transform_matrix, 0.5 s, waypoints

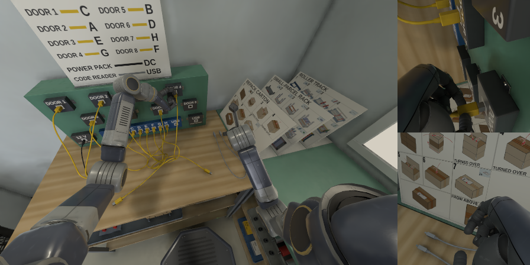R 508 -232 175, 60 28 -75, 24 -96 -16, 14, tips 17 27 106, 17 67 108, 6 43 74, -10 41 66, -22 39 60. L 682 -2 293, 55 -83 -7, 6 -4 100, 2, tips 17 -34 107, 18 -57 109, 7 -45 63, -10 -43 56, -22 -42 51. Base. Head -9 48. Camera 111 -13 648, 66 -11 -74, -16 -99 0
right matrix: 0.762 0.243 0.600 0.508 0.085 -0.956 0.279 -0.232 0.642 -0.162 -0.750 0.175; gripper: 0.014; thumb: 0.017 0.027 0.106; index: 0.017 0.067 0.108; middle: 0.006 0.043 0.074; ring: -0.010 0.041 0.066; little: -0.022 0.039 0.060
left matrix: 0.830 0.058 0.555 0.682 0.557 -0.042 -0.829 -0.002 -0.025 0.997 -0.067 0.293; gripper: 0.002; thumb: 0.017 -0.034 0.107; index: 0.018 -0.057 0.109; middle: 0.007 -0.045 0.063; ring: -0.010 -0.043 0.056; little: -0.022 -0.042 0.051
base: 0.000 0.000 0.000
head: -0.164 0.834

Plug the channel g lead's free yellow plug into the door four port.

right matrix: 0.763 0.243 0.599 0.509 0.086 -0.957 0.278 -0.232 0.641 -0.161 -0.751 0.175; thumb: 0.017 0.026 0.106; little: -0.021 0.040 0.059
left matrix: 0.828 0.057 0.559 0.686 0.561 -0.041 -0.827 0.000 -0.024 0.998 -0.066 0.293; gripper: 0.000; thumb: 0.021 -0.057 0.092; index: 0.023 -0.035 0.093; little: -0.021 -0.041 0.051
head: -0.167 0.834
